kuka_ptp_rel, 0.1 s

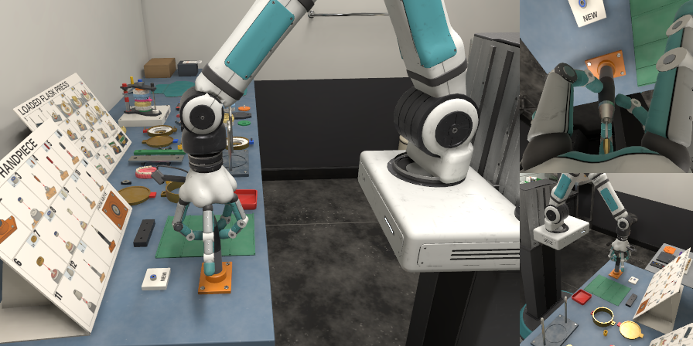R joints -9 16 124 0 41 168, 481 67 106, -1 0 -100, -93 -36 1, 28, tips 0 -22 132, 111 -36 131, 13 18 133, -13 18 133, -113 -36 129. Torso joints 695. Base. Camera 392 720 558, -1 -90 -44, -100 1 -1

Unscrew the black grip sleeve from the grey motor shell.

GRIP(20.1)
SET_thumb({thumb_x 0.0, thumb_y 1.4, thumb_z 0.0})
SET_middle({middle_x -1.3, middle_y -1.8, middle_z 0.2})
SET_ring({ring_x 1.3, ring_y -1.7, ring_z 0.2})
